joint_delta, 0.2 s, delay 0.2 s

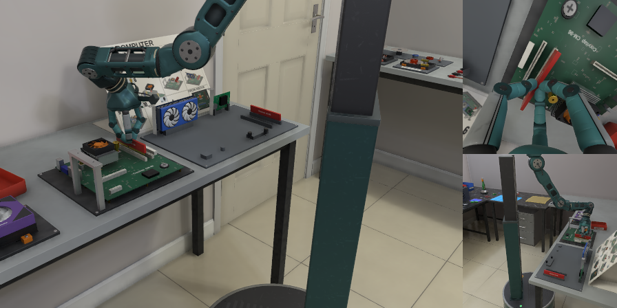R joints -6 26 60 -36 -111 -62, 474 -25 65, -5 -2 -100, 48 88 -4, 2, tips 0 -14 152, 6 4 150, -6 3 152. Torso joints 806. Base. Camera -83 1042 579, 21 -88 -43, -97 -25 2

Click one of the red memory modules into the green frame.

R500506475504516512522t500525484i474485477m529483474 B500500500
